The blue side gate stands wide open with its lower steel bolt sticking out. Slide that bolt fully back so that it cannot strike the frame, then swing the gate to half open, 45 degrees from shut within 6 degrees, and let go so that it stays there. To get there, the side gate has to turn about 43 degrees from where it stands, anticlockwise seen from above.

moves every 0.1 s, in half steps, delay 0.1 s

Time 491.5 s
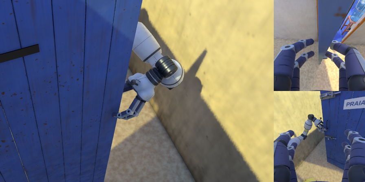C554 R410775551587521455452513414202t529383735i529616735m471616735r471384735e309866552 L521841467434564461449500586043t530535735i529466734m471466734r471536735e610883559

Lt500484494i500523492m500523492r500481493
L500500500t500485494i500521492m500521492r500480493
Lt500483495i500519494m500520494r500482495
L500498502m500520493
L500498502
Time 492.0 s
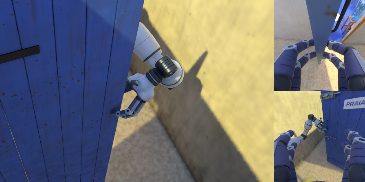C554 R410775550587521455452513414202t529383735i529616735m471616735r471384735e309866552 L521842467434564461449500586020t530526732i529480730m471479731r471525730e610884559

L497500504r500484494
L494500511502498500500i500518493
L485500526502496500500
L475500538504496501500
L464500555506494501500
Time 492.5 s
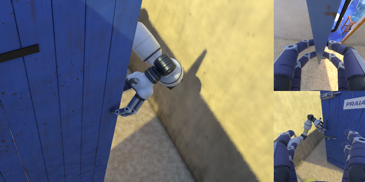C554 R410775550587521455452513414202t529383735i529616735m471616735r471384735e309866552 L518842471435565460447499585020t530525733i529480731m471479731r471524731e611884561

L454500567508494501500
L444500576508494501500
L439498581510494502500e493500493
L435498580512494502500
L434498576512494502500
